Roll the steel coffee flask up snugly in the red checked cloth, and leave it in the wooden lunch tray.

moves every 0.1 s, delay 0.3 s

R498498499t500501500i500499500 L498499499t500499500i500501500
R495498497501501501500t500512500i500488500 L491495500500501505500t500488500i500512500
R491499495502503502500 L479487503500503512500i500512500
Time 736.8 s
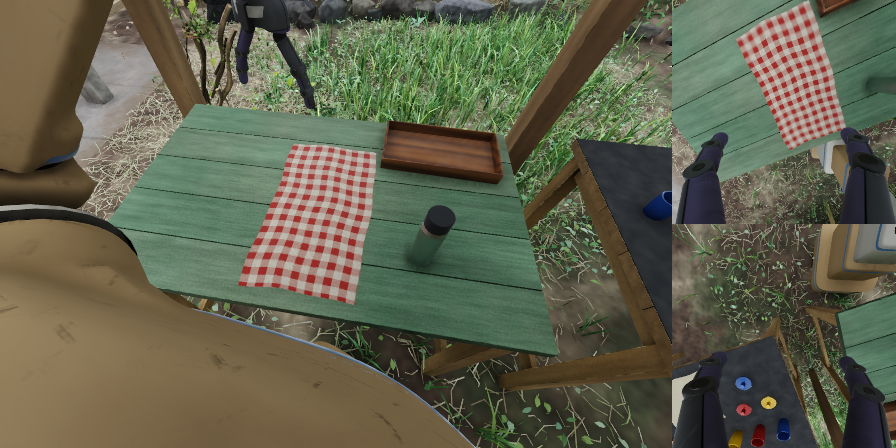C557 R658584256500600500414500551126t500426646i500574647e624503214 L472569369500600500586500449126t500575646i500426647e477489313 E531557

R487500493502506504500t500510499i500490499e502500490 L466478508500503521500t500490500i500511500
R484503493503508507500t500507499i500490499e502500490 L456470516500502531500t500493500i500511500
R484504494504508508500t500506500i500491500e502501488 L454465522502500536500t500494500i500511500
R485504495504509509500t500505500i500495500e503504487 L457462526504499538500t500495500i500511500
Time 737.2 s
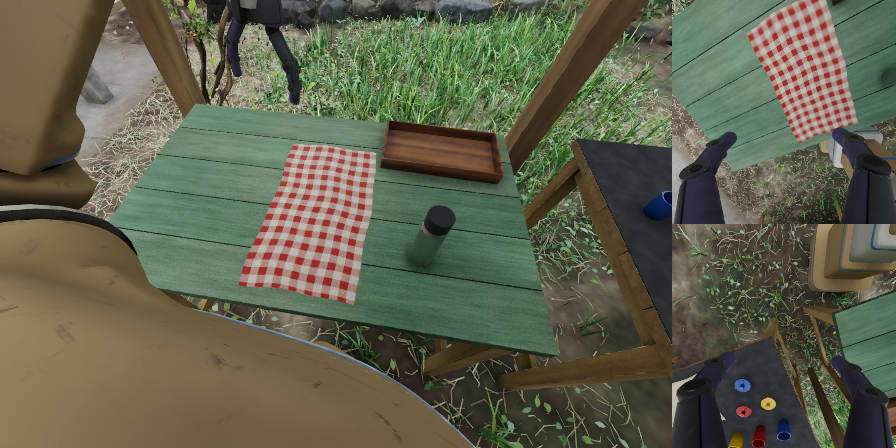C557 R656584255498600502416497554108t500437646i500562647e625504211 L466565370487599500584511446109t500563646i500437647e478489313 E531557

R485503495504509509500t500501500 L462460527507496539500t500494500i500511500
R486502495504509508500t500505501i500484500 L470460526510494538500t500493500i500511500
R486502495505509508500t500502500i500498500 L478465525514493538500t500492500i500504500
R486502495504509508500t500504500i500495500 L487474524517492536500t500492500i500504500
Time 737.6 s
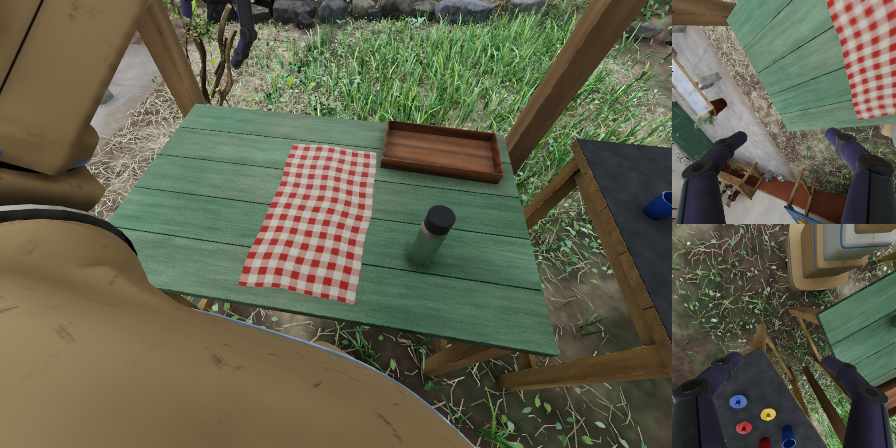C557 R650586252486599508425484564092t500444646i500554647e626504204 L446549380439579503567553448089t500556647i500450647e478495318 E531557

R487501495504509509500t500501500i500506500 L495486523520493534500t500492500
R488501496504509508500 L499501522524494531500t500501500i500507499
R488501496504510508500 L501515522528498529500t500490499i500523496
R489500497504509508500 L499527521530503525500t500498500i500503500
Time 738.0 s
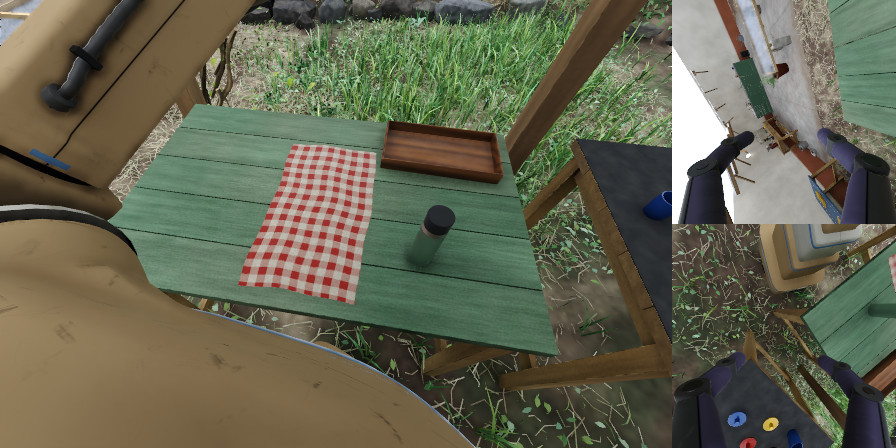C557 R644588251476596517437471573082t500448646i500547647e628508196 L438534391407535505532590470071t500546647i500458647e481509325 E531557

R489500496504509508500 L497534520532508522500t500498500i500493501
R489500496503509508500 L494537520532514519500t500502500
R490500496503509508500 L492533520531519517500
R491500497504509508500 L492526519529523515500
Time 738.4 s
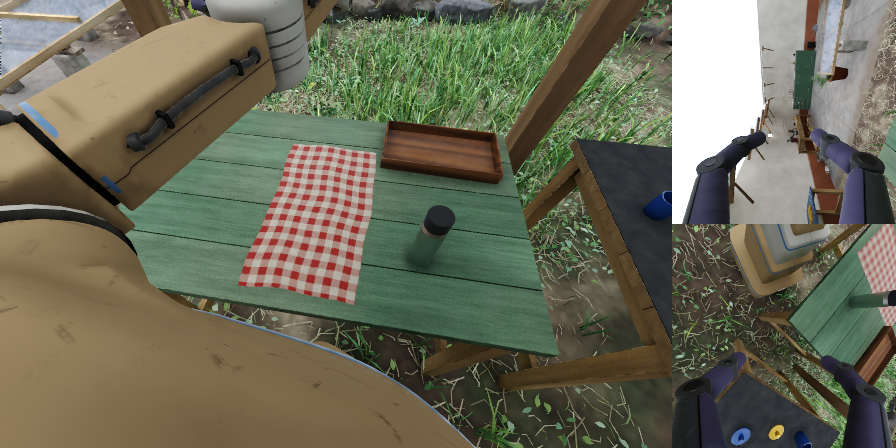C557 R640589250468591527453460578087t500448646i500551647e629514187 L438541401401493509494599512054t500540646i500469646e479532332 E531557

R491500497504510508500 L494518518527526513500
R492500496503509508500 L499509516524528512500
R492500496503509509500 L503503515522531512500
R492500498504509508500 L509497513520532512500
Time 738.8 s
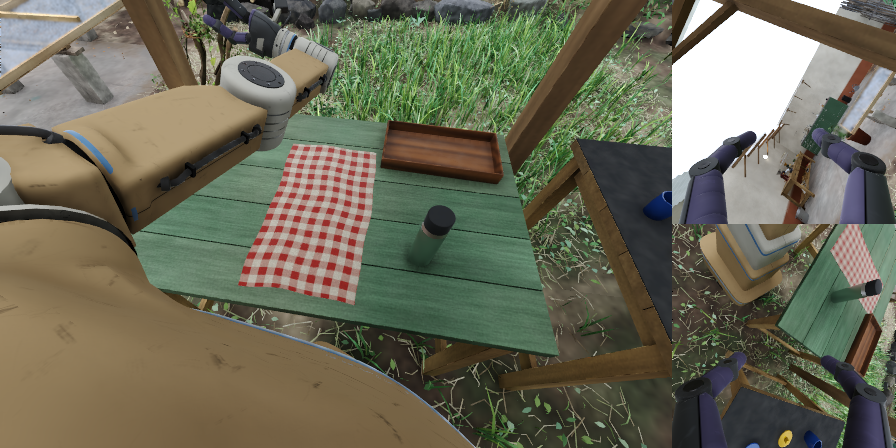C557 R636589249462585536468452581087t500448646i500551647e629520180 L437552410409465523482582554065t500541646i500460647e472554333 E531557

R492499498504510508500 L516492511518534511500
R493499497503509508500 L521488508516535511500
R493500497503509508500 L527486504514535511500
R493500497503509509500 L532485502512536512500
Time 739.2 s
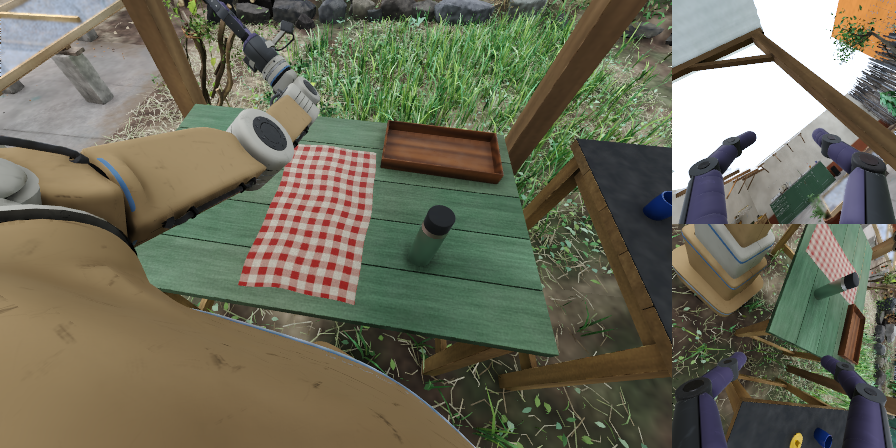C557 R633590248457577547489443582087t500448646i500551647e628527173 L441553418437436544505554584065t500541646i500460647e468569328 E531557

R494500497503509508500 L537484497510536512500
R494500498503509508500 L541485492508537512500
R494500498503509509500 L545486487506537513500
R494500497503509509500 L548487483505537514500
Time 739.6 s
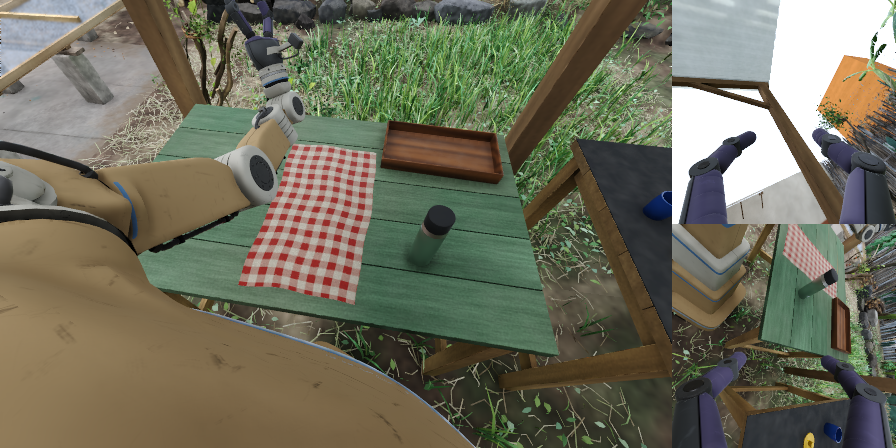C557 R631590248455569557508440579087t500448646i500551647e626535166 L455547421475419553542540581065t500541646i500460647e461580324 E531557

R495499497503509508500e492515489 L549490479503537515500
R495499498503509508500e491513489 L550493474501537516500
R495500498503509509500 L551496468499536517500
R495500498503509509500 L550499464498535518500
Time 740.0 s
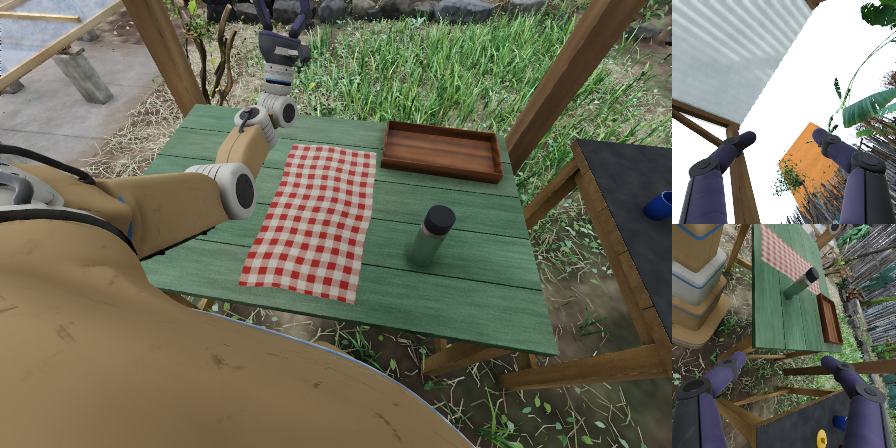C557 R629591247455560566527439574087t500448646i500551647e622544161 L478542415520414548572546552065t500541646i500460647e452585322 E531557

R495500498503509508500 L547503462496533519500
R496500498503509508500 L545506459495532520500
R496499498503509509500 L543510455494531522500
R496499498503508509500 L540513452493529524500
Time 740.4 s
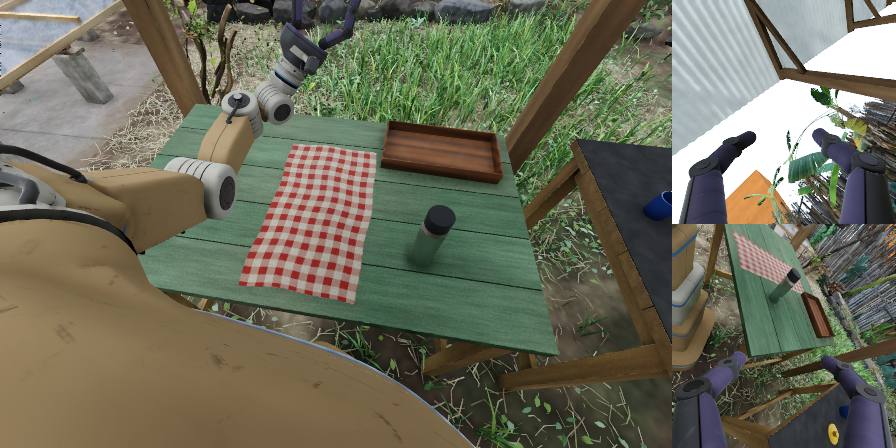C557 R628591247457551574545440567087t500448646i500551647e618551156 L503542401562426528575566508065t500541646i500460647e444585324 E531557

R496500498503508509500 L535517450492527526500e499488510
R496500498502509509500 L530520450492525527500e499487510
R496499498502509509500 L526523448492522529500e493487510
R496499499503509509500 L521527447492519532500e488485510
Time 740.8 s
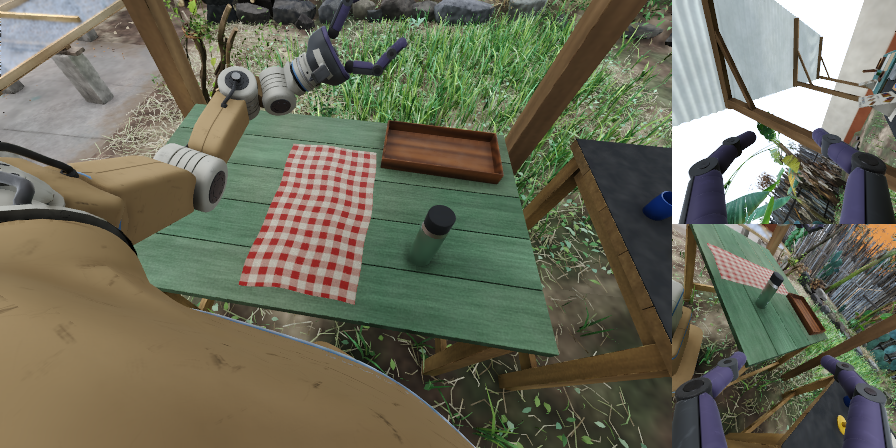C557 R627591246462543582561445557087t500448646i500551647e612559153 L523549380589454501545585471065t500541646i500460647e440582327 E531557

R496500499503508508500 L514529449492515532500e485483512
R497500498503508509500 L509530452493512533500e489481513
R497499499503509509500 L504530456494508532500e491479513
R497499499503509509500 L499527462495504530500e494480511
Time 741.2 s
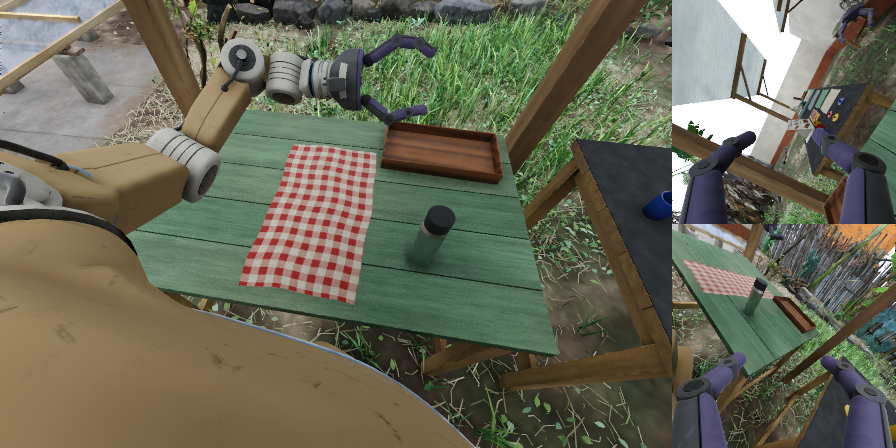C557 R626592246468534588575453546087t500448646i500551647e605567150 L534562357597494475493588453065t500541646i500460647e438578330 E531556

R497499499503508509500 L494524466496501527500e496481510
R497500499503508509500 L492523469497498526500e497481509
R497499499502506506500 L493516480499497518500e499485507
L495506491
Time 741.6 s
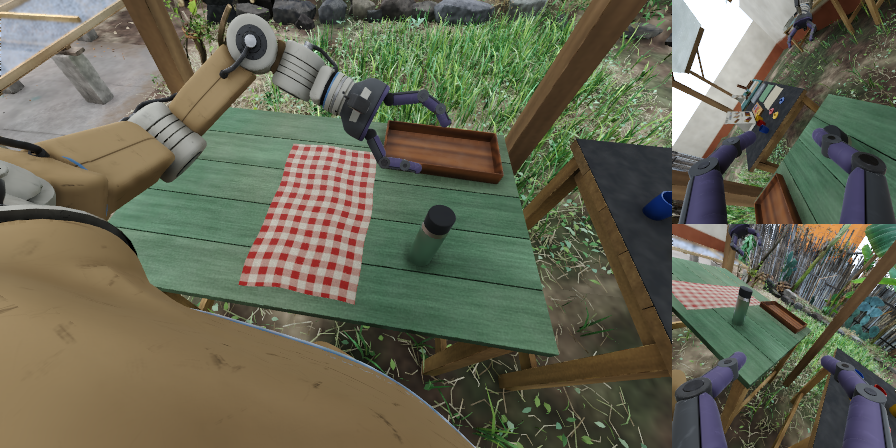C557 R625592246476526593587463533087t500448646i500551647e597573149 L536577338587535464450569447065t500541646i500460647e433570334 E531557

L498500498500500502500
R499499500500500500500 L499498500
hold
R498499499501502503500 L496503493500498505500e498495502
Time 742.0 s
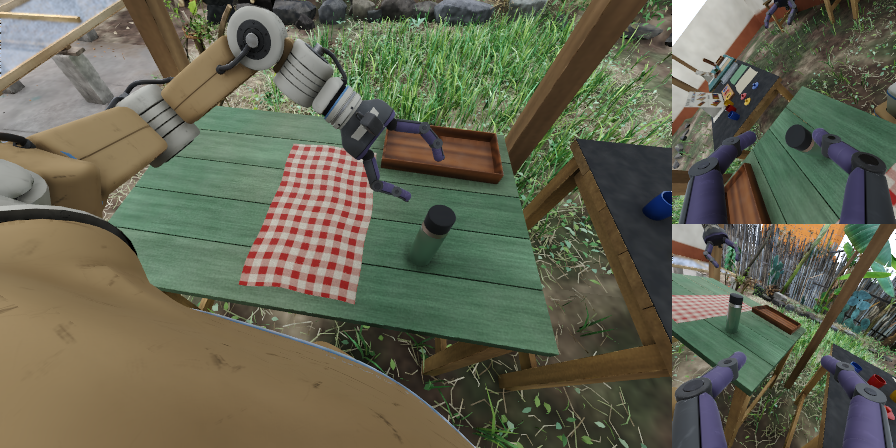C557 R625592246480523595591468526087t500448646i500551647e592578149 L534584331579552466439556444065t500541646i500460647e432565337 E531557

R497499499502505506500 L490511483500494513500e497487505
R497499499503508508500 L486515478500491516500e496483506
R498499499503509509500 L484515478500490516500e497482506
R498499499503508510500 L483512480499489514500e499482506
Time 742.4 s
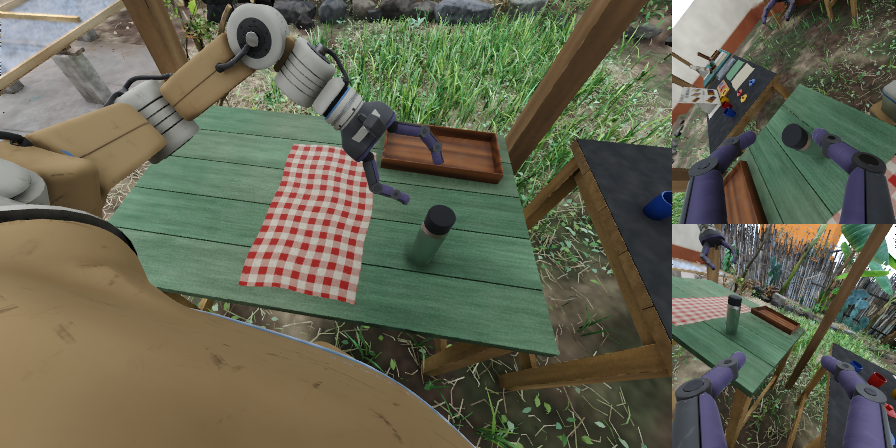C557 R625592246482521596593471524087t500448646i500551647e591578149 L533585329576557468437552442065t500541646i500460647e432564337 E531557

R497499499503508510500 L482510480499488512500e499484505
R497499499503508509500 L481508481499487509500e497486504
R498499499503508509500 L480506481498487507500e497486503
R498499500502506508500 L482504483498489505500e498487503
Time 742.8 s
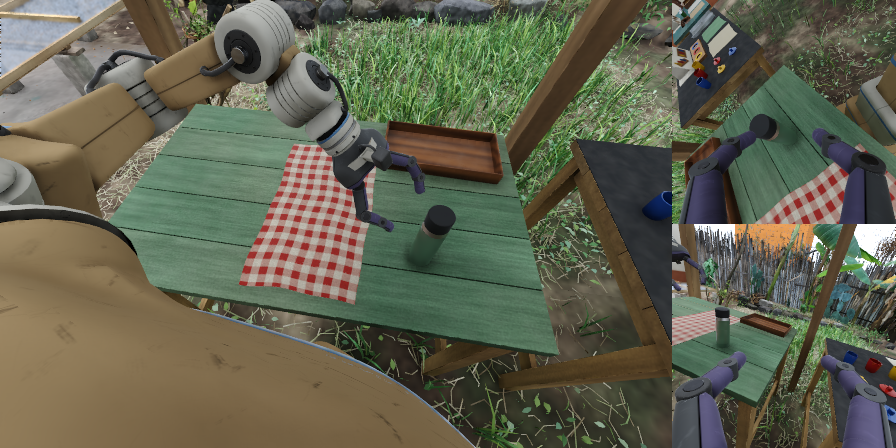C557 R625592246491515599598485511087t500448646i500551647e583584149 L526592320565573480437537432065t500541646i500460647e430556340 E531557

R498499500502505506500 L486503487498492503500e498487502
R499499499501503504500 L491501491498495502500e498490502
L496499496
hold
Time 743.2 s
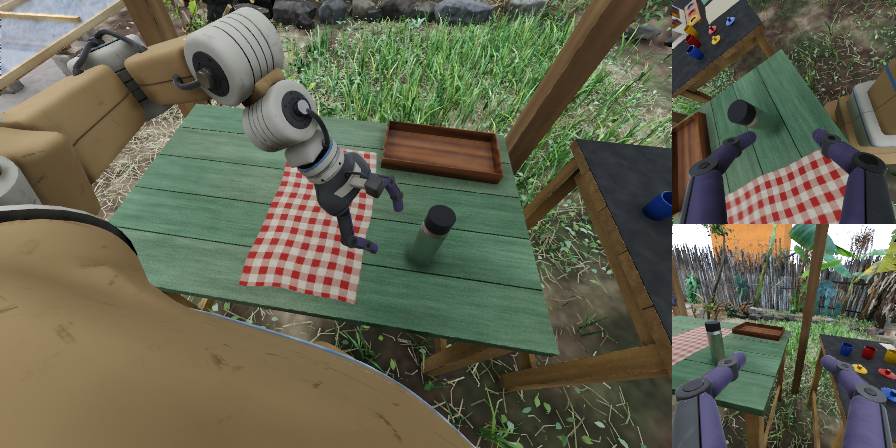C557 R625592246500511599600497500087t500448646i500551647e576588151 L518596313561579490447530420065t500541646i500460647e429550342 E531557

hold
hold
hold
R498497499 L498498499
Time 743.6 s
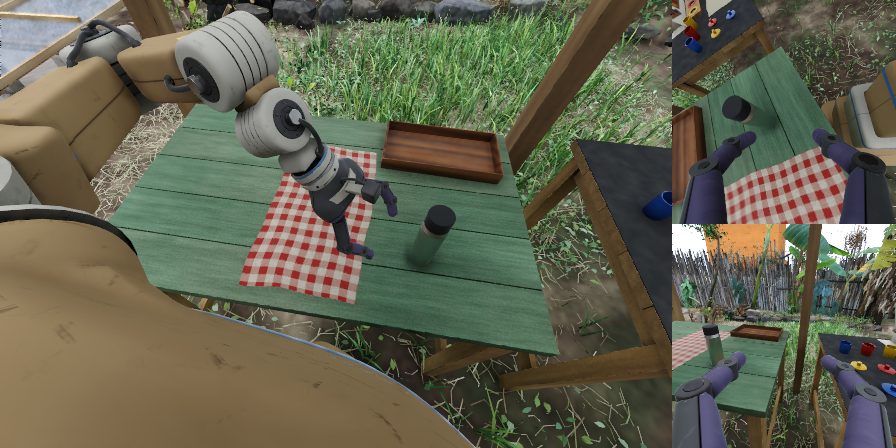C557 R625592246502510599600500498087t500448646i500551647e574589151 L517596312560579490449528419065t500541646i500460647e428548342 E531557

R497497499
hold
hold
hold
B500503503
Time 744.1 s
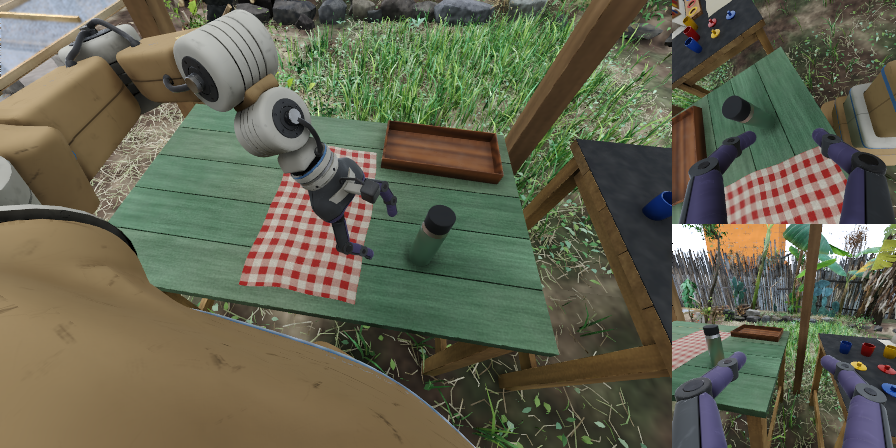C557 R624592246502510599600500498087t500448646i500551647e574589151 L517596311560579490449528419065t500541646i500460647e428548342 E531557

B500513512
B499526523
B499539535
B498549544
R498498500500501500500 L497499500 B498556551
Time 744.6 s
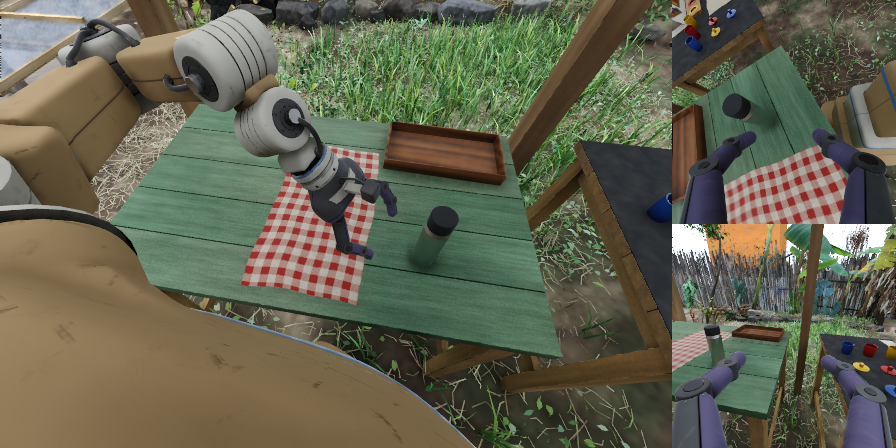C557 R624592246502510599600500498087t500448646i500551647e572589153 L517596312560579490449528419065t500541646i500460647e426548343 E531557

B497560554
B497559554
R500499498 B497557552
B498551546
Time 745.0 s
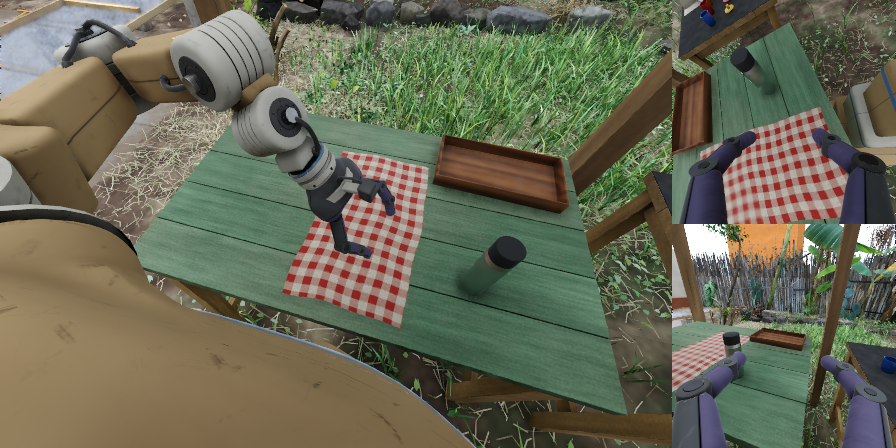C557 R623592246502510599600500498087t500448646i500551647e571589155 L516596312560579490449528419065t500541646i500460647e421548342 E531557

B499542538
B499529526
B499516514
hold
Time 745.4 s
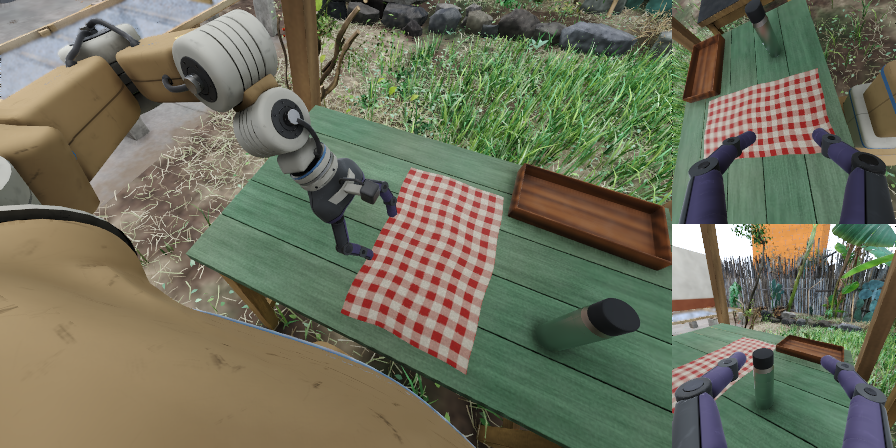C557 R624592245502510599600500498087t500448646i500551647e573589151 L517596311560579490449528419065t500541646i500460647e429548342 E531556

hold
hold
hold
hold
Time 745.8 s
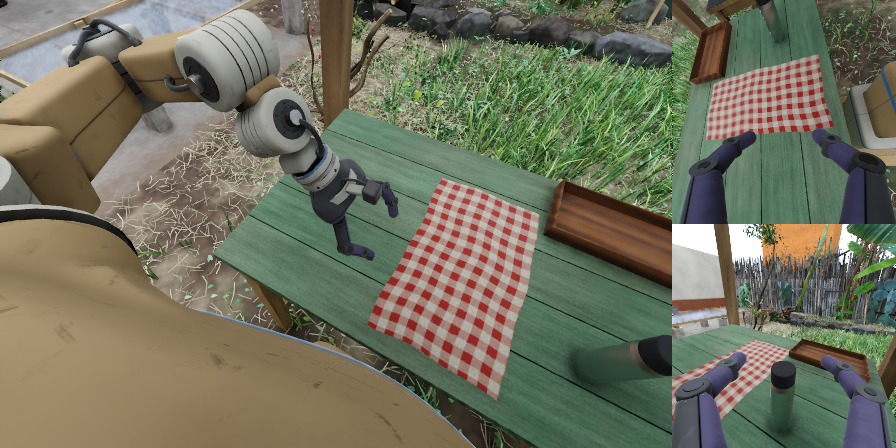C557 R625592245503510599600500497087t500448646i500551647e574589150 L518596311560579490449528419065t500541646i500460647e430548342 E531556

hold
hold
hold
R499506499
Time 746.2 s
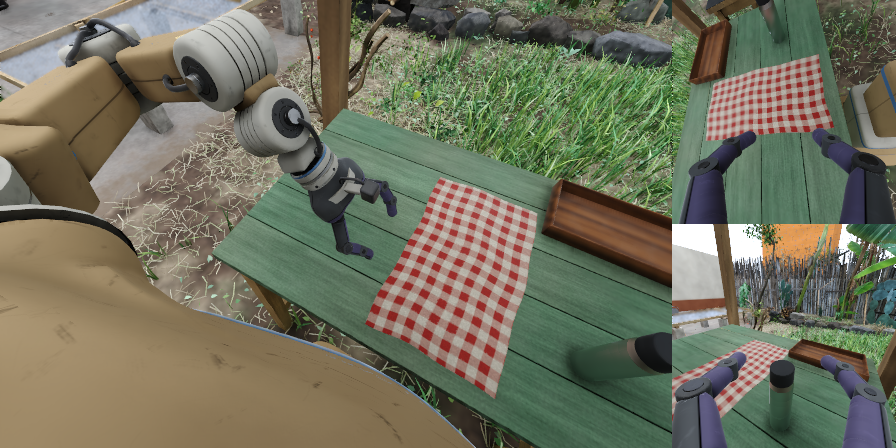C557 R624592246502510599600500498087t500448646i500551647e573589151 L517596311560579490449528419065t500541646i500460647e428548342 E531557

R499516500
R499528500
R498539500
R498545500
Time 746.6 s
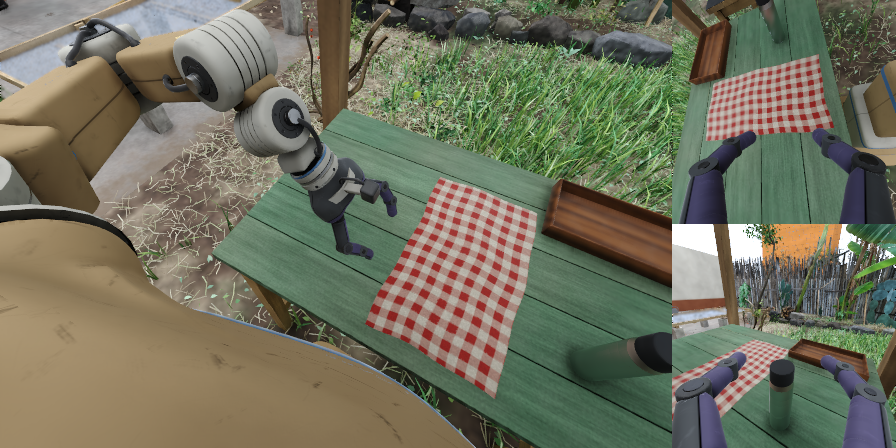C557 R624592246502510599600500498087t500448646i500551647e573589151 L517596311560579490449528419065t500541646i500460647e428548342 E531557

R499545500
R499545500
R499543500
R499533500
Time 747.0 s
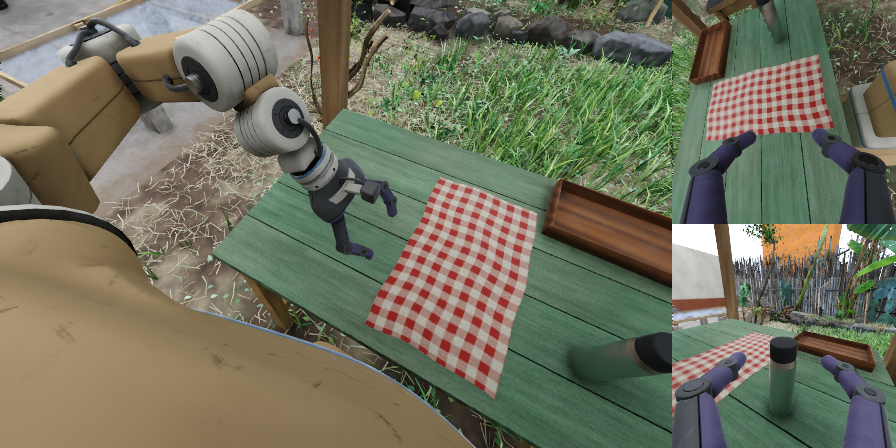C557 R624609246502509600600500498087t500448646i500551647e573591154 L517596311560579490449528419065t500541646i500460647e428548342 E531557

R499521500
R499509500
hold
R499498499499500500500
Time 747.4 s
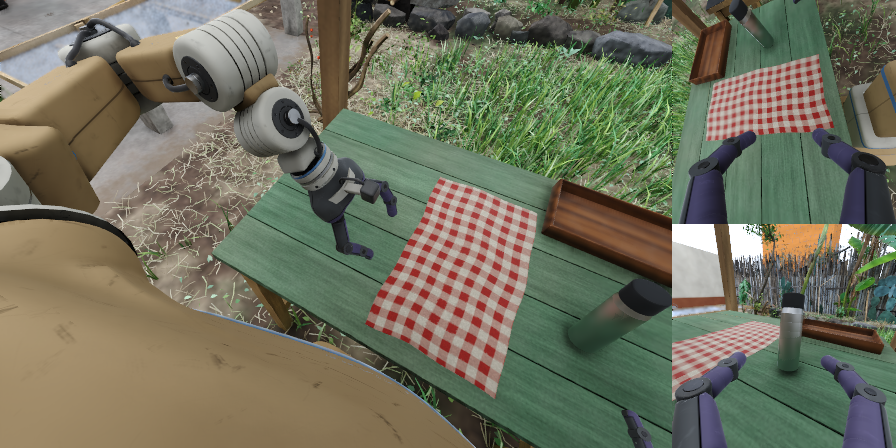C557 R624628246502509600600500498087t500448646i500551647e577593158 L517596311560579490449528419065t500541646i500460647e428548342 E531557

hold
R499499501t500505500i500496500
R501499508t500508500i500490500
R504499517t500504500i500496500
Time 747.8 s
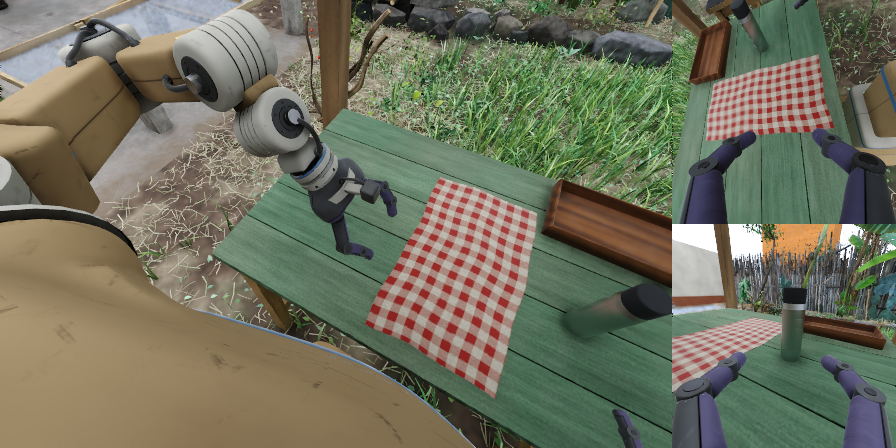C557 R624631246502510599600500498087t500448646i500551647e578593158 L517596311560579490449528419065t500541646i500460647e428548342 E531557

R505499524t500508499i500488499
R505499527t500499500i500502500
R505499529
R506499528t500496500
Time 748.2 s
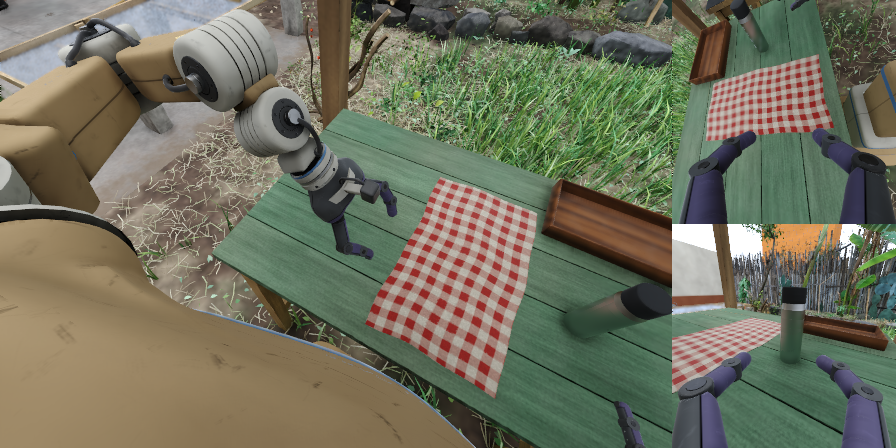C557 R625631250502510599600500498074t500454646i500545647e579595161 L517596311560579490449528419065t500541646i500460647e428548342 E531557

R506499529
R505499528
R504500531
R503501533
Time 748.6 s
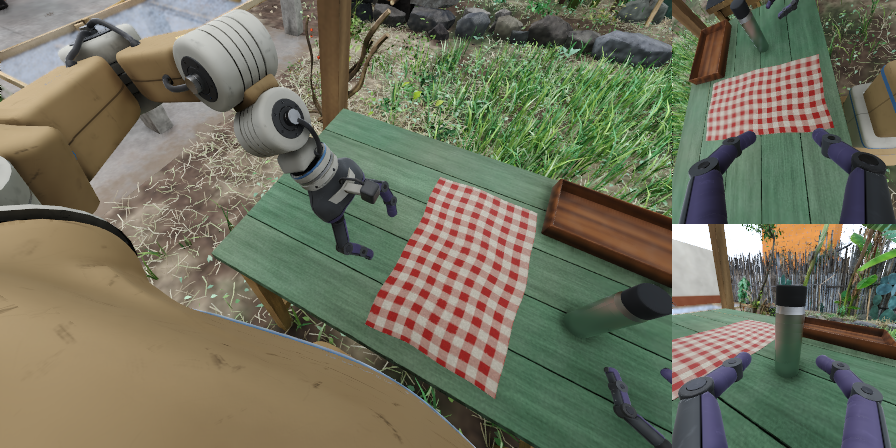C557 R628631263502510599600500498076t500453646i500546647e582598169 L517596311560579490449528419065t500541646i500460647e428548342 E531557

R501501532
R500501529
R500501521
R499500514
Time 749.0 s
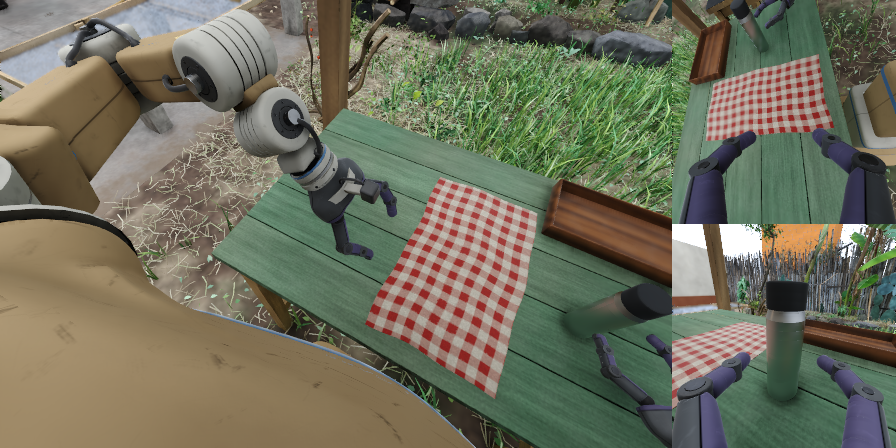C557 R630632277502510599600500498077t500453646i500547647e586600179 L517596311560579490449528419065t500541646i500460647e428548342 E531557

R499499507
hold
hold
Rt500506500i500495500
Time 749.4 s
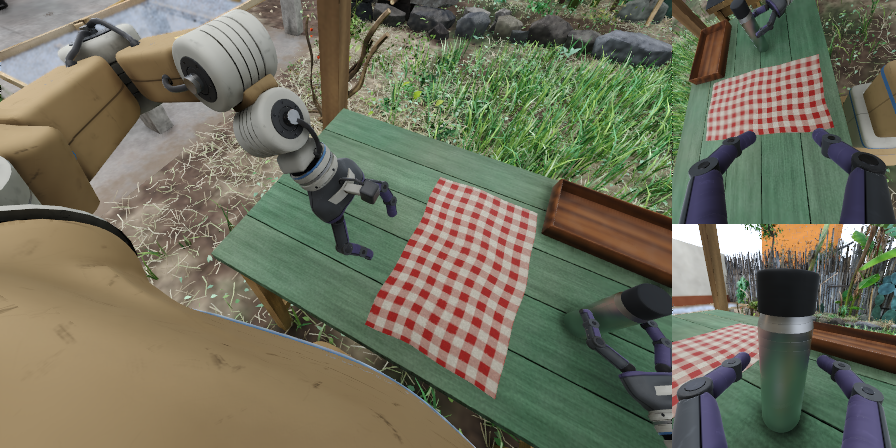C557 R630633287502510599600500498077t500453646i500547647e588601186 L517596311560579490449528419065t500541646i500460647e428548342 E531557

Rt500512500i500489500
Rt500512500i500489500
Rt500511500i500488500
Rt500502499i500496499
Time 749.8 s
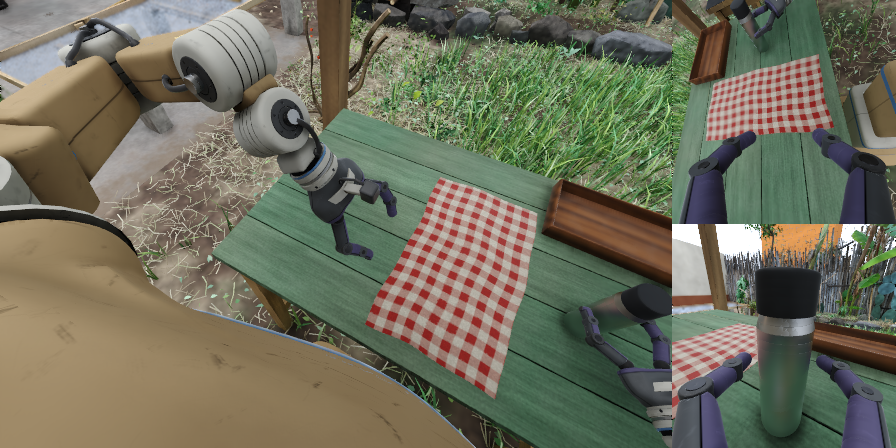C557 R630633287502510599600500498071t500456646i500544647e588602187 L517596311560579490449528419065t500541646i500460647e428548342 E531557

Rt500511497i500482496
Rt500523493i500465488
Rt500531489i500456481
Ri500457482
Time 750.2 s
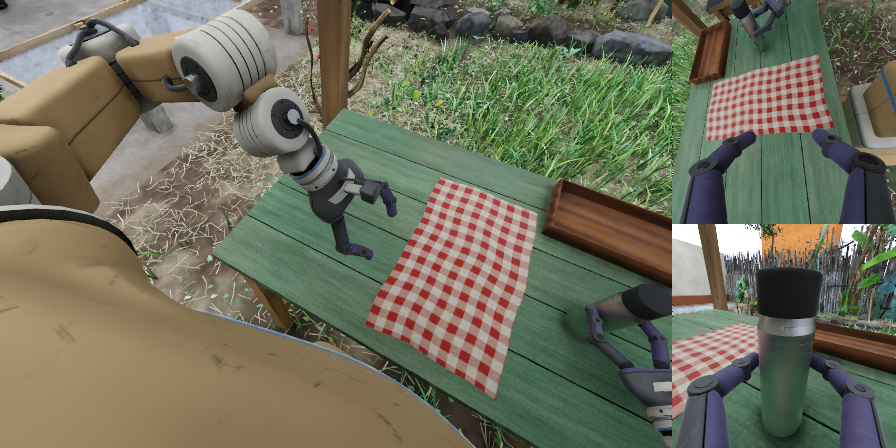C557 R630633287502510599600500498054t500465646i500536647e588602187 L517596311560579490449528419065t500541646i500460647e428548342 E531557

Rt500533488i500455481
hold
Rt500532489
hold
R499497499
R499493499 L499500499
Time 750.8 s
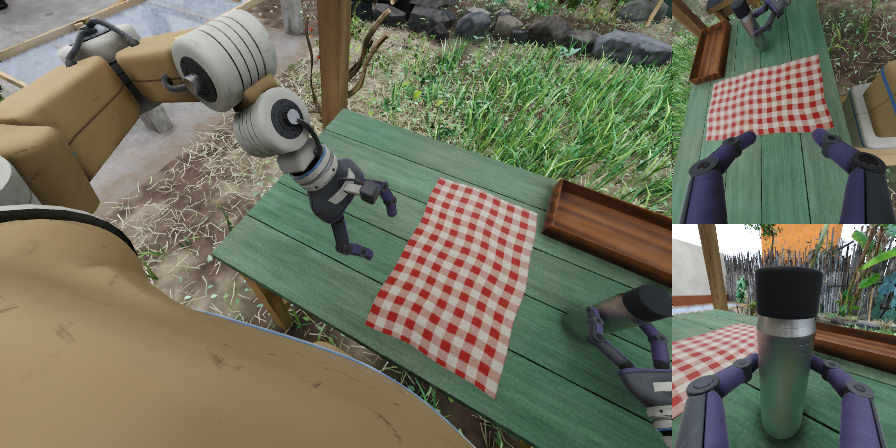C557 R630633287502510599600500498049t500467645i500533646e588602187 L517596311560579490449528419065t500541646i500460647e428548342 E531557

R498486500 L499501499
R496480501498499498500 L498502499500500501500
R492476503495497496500 L498504499500500502500
R485482507491495493500 L498505498499501502500
R479491511486493489500 L498507498499501503500
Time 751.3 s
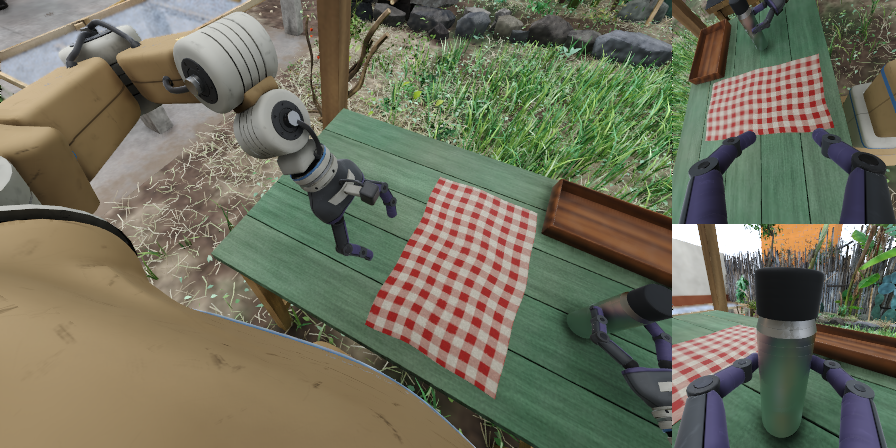C557 R630630287502511599600500498049t500467645i500533646e587602186 L517596311560579490449528419065t500541646i500460647e428548342 E531557

R475496513483492487500 L498509499499501504500
R473497514483491487500 L498511498499501504500
R473498513482490487500 L498512498499501504500
R473498513482491487500 L498512498499501504500e507501500
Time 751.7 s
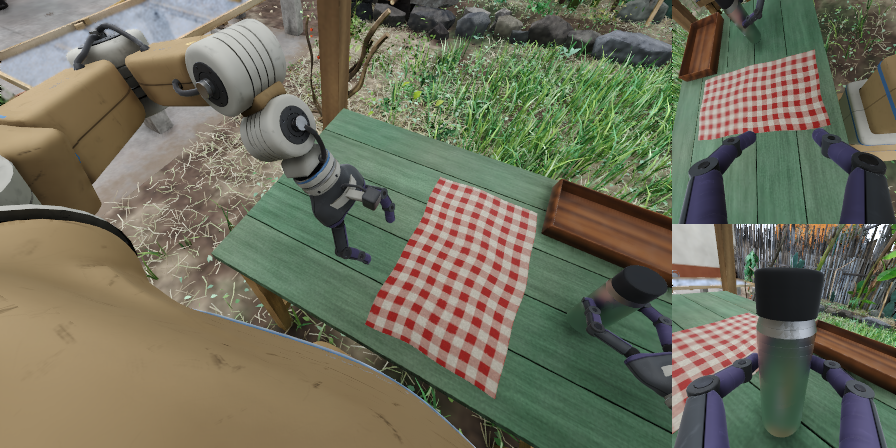C557 R624625291497525597599489505049t500467645i500533646e587601184 L516599311557581489447526419065t500541646i500460647e430549342 E531557

R473498513482491487500 L498513497499501505500e507496502
R473498514482491487500 L498513497500501505500e508498502
R473498514482491487500 L498513498499501505500e509503500
R472498514482491487500e519485549 L498513498499501505500e508505499
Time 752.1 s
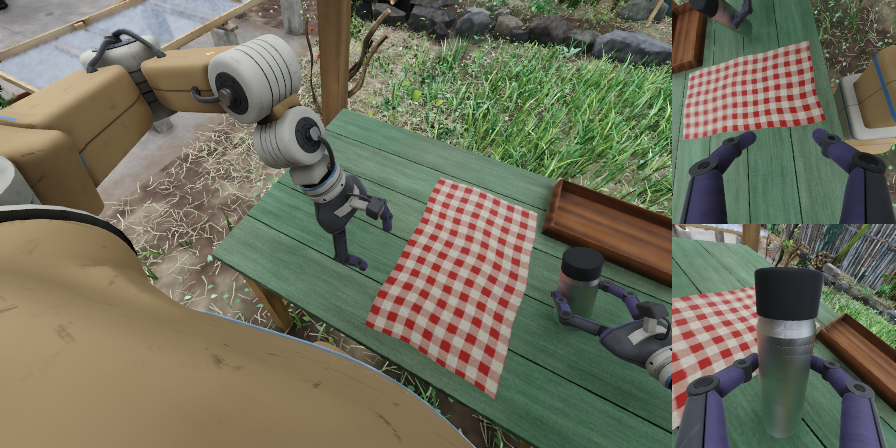C557 R612626296493552585594474524049t500467645i500533646e593599189 L516605310552585486445521419065t500541646i500460647e432550342 E531557

R472499514482491487500e520477555 L498514497499501504500e508505499
R472499514483491487500e518469560 L498514497499501504500e508505499
R470502514483491487500e519457563 L498513497499501505500e509506499
R470507514483492488500e514447564 L498512498499501505500
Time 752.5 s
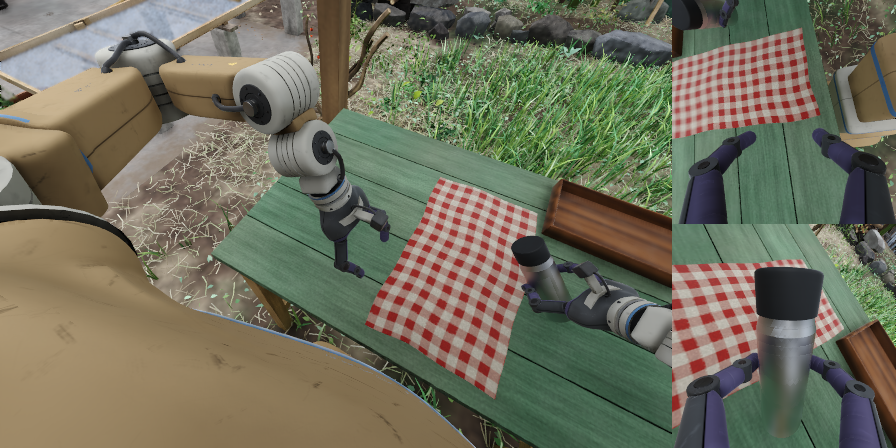C557 R599627303496577564581465547049t500467645i500533646e601595206 L515612309544588484442514420065t500541646i500460647e436551342 E531557

R470511513482492488500e497446567 L498512498499501504500
R467514513481492487500e475451569 L498512497499501504500
R468515514482492487500e457461562 L498512497499501504500
R470515514484492488500e445471551 L498511497500501504500
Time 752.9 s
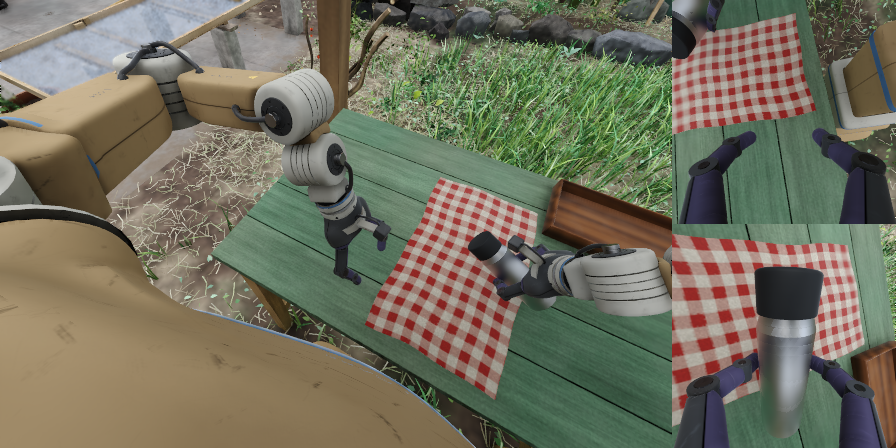C557 R587630309505589545568464564049t500467645i500533646e608578232 L514618308538591482440509421065t500541646i500460647e440553341 E531557

R479516510489494492500e452485533 L499510497500501504500
R490518506495497496500 L499508497499501503500
R497518502 L500506497500500503500
R500515500 L500504498500500502500
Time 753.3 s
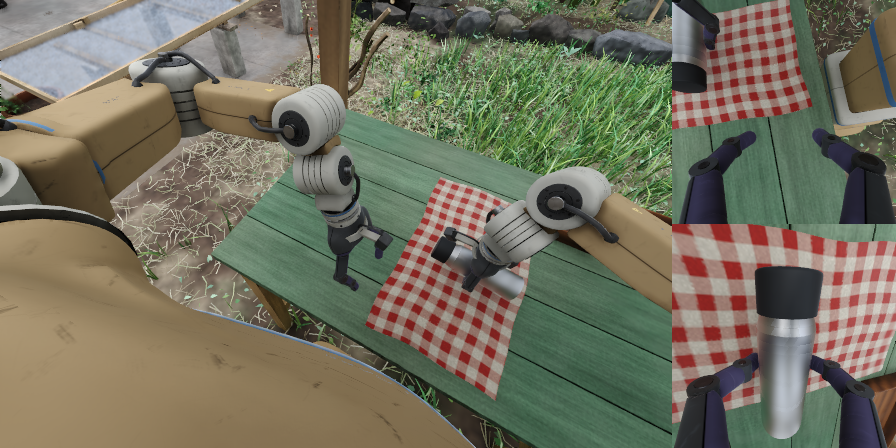C557 R573639315520596520552473581049t500467645i500533646e592561258 L514625307531593480438504422065t500541646i500460647e443555340 E531557

R501510499500500500500 L500503498
R499505498 L500502498500500501500
R499500498
R500499498
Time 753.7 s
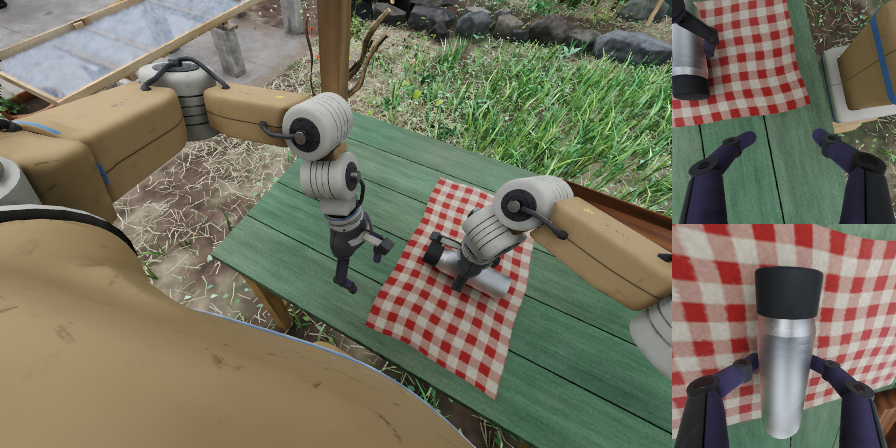C557 R572647317522596517550474583049t500467645i500533646e583562262 L513628307528594479437501422065t500541646i500460647e445557340 E531557

hold
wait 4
L501498498
hold
hold
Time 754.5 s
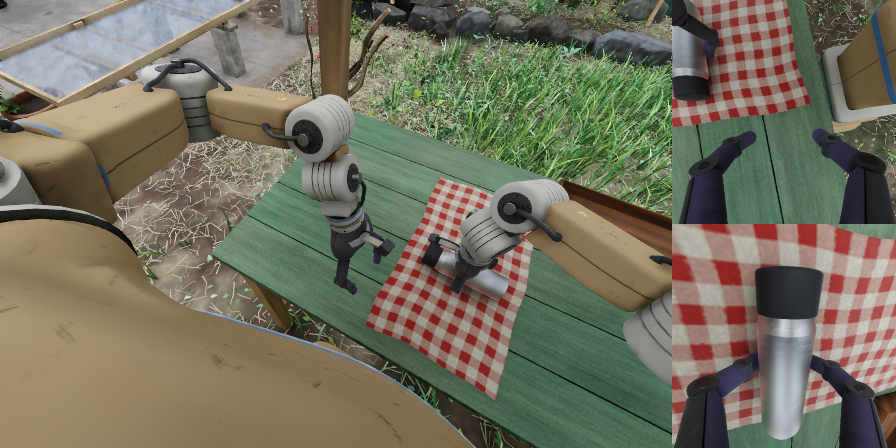C557 R572648317522596517550474583049t500467645i500533646e582563262 L514628307527594479437500422065t500541646i500460647e446557339 E531557

L500499499
R500497498
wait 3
Rt500531490i500457483
R500499499t500515497i500478495
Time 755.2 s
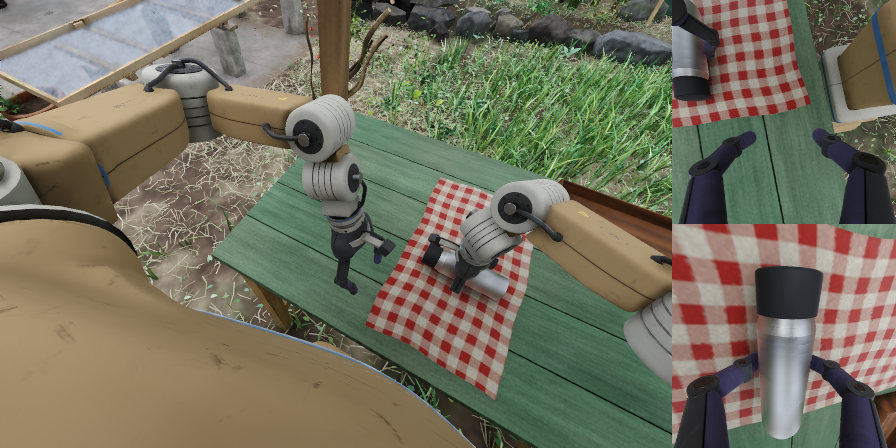C557 R572648317522596517550474583049t500467645i500533646e582563262 L514628306527594479437500422065t500541646i500460647e446557339 E531557

Rt500499500i500500501
Rt500498500i500502500
Rt500496500i500503500
Rt500492500i500507499
Rt500492501i500508500
Ri500505500
